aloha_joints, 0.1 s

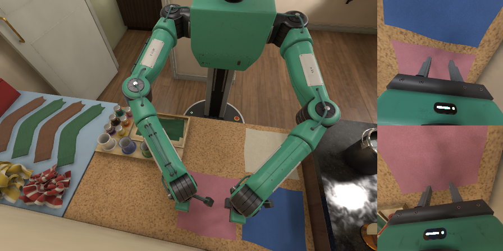R joints 83 10 -101 51 93 -77 -48, 753 -79 40, -1 0 -100, 100 -1 -1, 45. L joints 80 14 -93 52 -94 80 -52, 758 113 41, 0 0 -100, 100 -1 0, 45. Torso joints 626. Base. Camera 872 -23 817, -51 -12 -85, -18 98 -3
[1.405, 0.239, -1.628, 0.909, -1.645, 1.396, -0.903, 0.41, 1.457, 0.177, -1.761, 0.886, 1.622, -1.338, -0.845, 0.41, 0.626, 0.000, 0.000, 0.000]

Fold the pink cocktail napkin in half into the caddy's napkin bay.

[1.406, 0.240, -1.628, 0.916, -1.646, 1.397, -0.896, 0.41, 1.458, 0.183, -1.761, 0.896, 1.620, -1.336, -0.841, 0.41, 0.626, 0.000, 0.000, 0.000]
